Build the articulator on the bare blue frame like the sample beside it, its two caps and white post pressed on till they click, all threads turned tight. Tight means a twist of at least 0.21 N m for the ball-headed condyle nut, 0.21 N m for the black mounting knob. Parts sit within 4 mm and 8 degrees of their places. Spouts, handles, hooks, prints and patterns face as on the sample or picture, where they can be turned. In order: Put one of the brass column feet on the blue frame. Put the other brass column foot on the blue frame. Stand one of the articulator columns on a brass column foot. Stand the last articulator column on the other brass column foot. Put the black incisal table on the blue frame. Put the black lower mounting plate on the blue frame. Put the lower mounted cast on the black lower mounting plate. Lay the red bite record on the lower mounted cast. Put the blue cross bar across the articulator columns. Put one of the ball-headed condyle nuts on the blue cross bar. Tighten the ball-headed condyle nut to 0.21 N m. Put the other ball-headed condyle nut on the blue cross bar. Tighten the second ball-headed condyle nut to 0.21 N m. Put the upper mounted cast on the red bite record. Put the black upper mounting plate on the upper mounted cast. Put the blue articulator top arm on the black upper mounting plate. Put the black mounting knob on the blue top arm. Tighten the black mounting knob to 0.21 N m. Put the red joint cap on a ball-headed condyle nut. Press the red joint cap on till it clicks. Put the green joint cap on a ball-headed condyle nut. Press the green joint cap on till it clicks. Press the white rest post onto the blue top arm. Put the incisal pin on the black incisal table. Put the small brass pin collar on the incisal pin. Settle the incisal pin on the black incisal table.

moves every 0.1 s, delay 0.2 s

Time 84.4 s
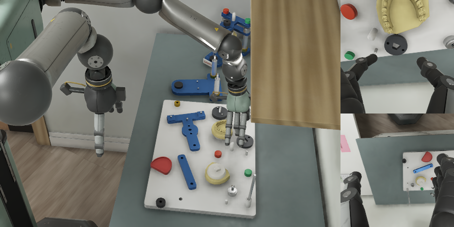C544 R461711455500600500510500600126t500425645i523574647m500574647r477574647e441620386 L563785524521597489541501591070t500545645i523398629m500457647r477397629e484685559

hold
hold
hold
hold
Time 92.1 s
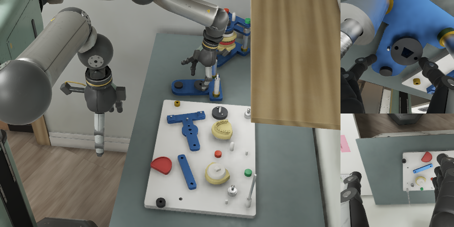C544 R461711456500600500510500600126t500425645i523574647m500574647r477574647e441620386 L528793598477597491538501407074t500547645i523398629m500456646r477401632e478687584

hold
L497498498
Lr500496496
hold
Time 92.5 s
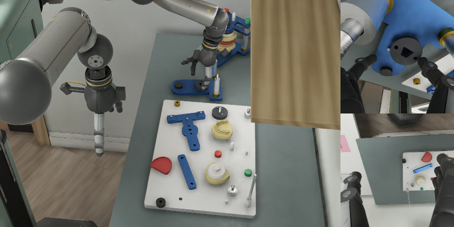C544 R461711456500600500510500600126t500425645i523574647m500574647r477574647e441620386 L528793598477597491538501407073t500546645i523397629m500456646r477401633e478687584

hold
L498491499r500496496
L498482499
L497474499500498500500
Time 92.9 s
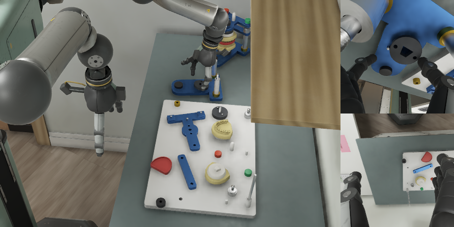C544 R461711456500600500510500600126t500425645i523574647m500574647r477574647e441620386 L528792598477597491538501407072t500546645i523397629m500456646r477402633e478686585

L496470499500493500500r500496496
L496473499501480499500
L496478499502466497500
L497482500502459497500r500494494
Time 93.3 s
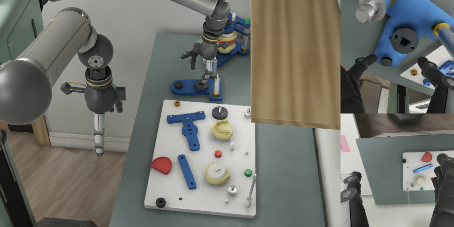C544 R461711456500600500510500600126t500425645i523574647m500574647r477574647e441620386 L528782598478597490545501411072t500546645i523397629m500456646r477402633e475676594

L498483500502458497500
L498485498503457498500r500496496
L499486497504457499500r500496496
L500488496504457499500
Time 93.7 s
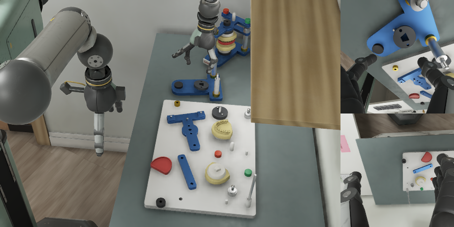C544 R461711456500600500510500600126t500425645i523574647m500574647r477574647e441620386 L528774598491598484588500453072t500546645i523397629m500456646r477401632e464673611

L501490495504457499500r500496496
L500494496504458500500
L501497497504457501500
L501502497504457502500
